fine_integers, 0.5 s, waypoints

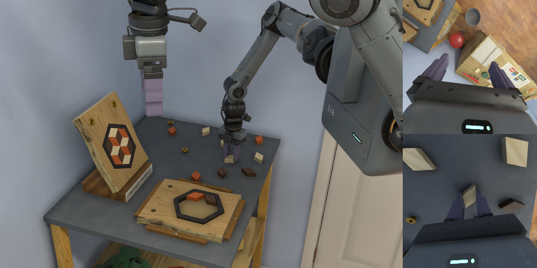R 181 -609 874, 0 0 -100, -75 66 0, 30. L 530 72 1472, 0 0 -100, 0 100 0, 94. Base. Camera 586 842 1839, -17 -85 -50, -98 18 2
18139,-60940,87383,12907,-28612,-1,2971,53004,7183,147216,-2,31400,-13,9400,0,0,0

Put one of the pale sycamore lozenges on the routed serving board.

19760,-58270,91704,13855,-28156,27,1870,53006,7184,147220,-3,31400,-15,9400,2,-8,0
